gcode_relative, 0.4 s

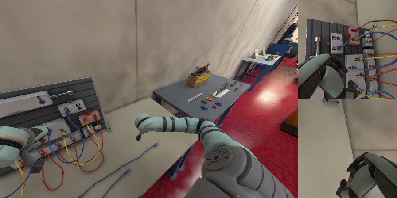R 445 -339 132, -4 -57 -82, 100 -7 0, 13, tips 14 22 91, 14 57 92, 6 37 62. L 490 127 292, 33 47 -82, -82 57 0, 13, tips 14 -21 90, 14 -57 92, 6 -37 62. Base. Head -38 31. Camera 106 -55 637, 64 -52 -57, -61 -79 5

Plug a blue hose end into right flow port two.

T1 G91 G1 X-18.7 Y-2.1 Z-14.5 A0.0 B0.0 C-0.5 S12.6
T2 G91 G1 X-29.8 Y3.9 Z-48.6 A0.0 B0.1 C9.5 S13.1
M100 (base) 0.0 0.3 0.0
